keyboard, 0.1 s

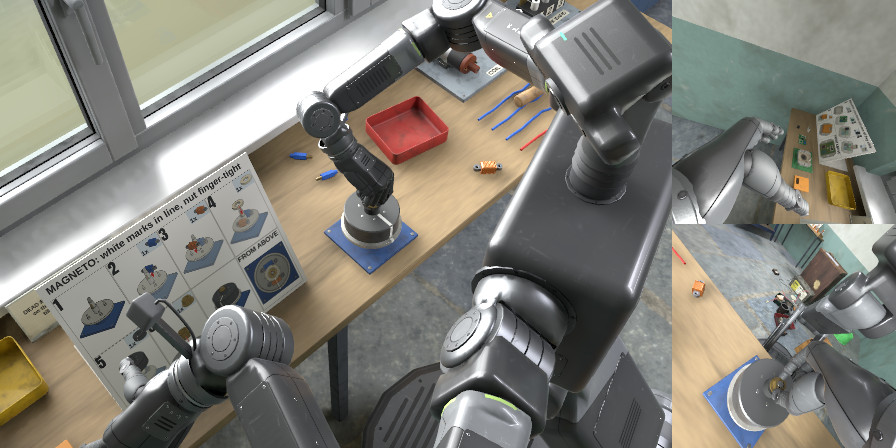R 51 1110 850, -1 100 -1, 89 0 -47, 5, tips 15 33 125, 16 62 125, 7 45 63, -11 42 56, -22 42 51. L -275 775 294, -66 65 38, 38 -14 91, 96, tips 15 12 123, 21 -106 124, 4 -106 125, -13 -107 122, -28 -104 102. Base. Camera 1237, -1 81 58, 100 2 0

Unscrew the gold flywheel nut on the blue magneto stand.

R> d1 q12 x5
